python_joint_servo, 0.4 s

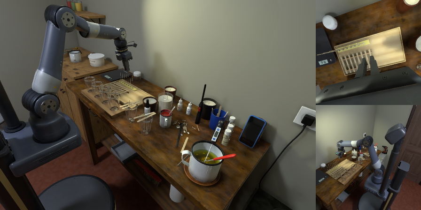R joints -12 34 69 -3 66 13, 592 99 184, 19 -1 -98, 0 -100 1, 12. Torso joints 532. Base. Camera -57 -816 618, 61 58 -54, 71 -70 4
arm.servo_j([-0.201, 0.587, 1.206, -0.049, 1.158, 0.220])
arm.gripper.move(0.012)
torso.move(0.532)
base.move(0.000, 0.000, 0.000)

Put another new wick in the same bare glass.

arm.servo_j([-0.221, 0.766, 0.950, -0.050, 1.231, 0.236])
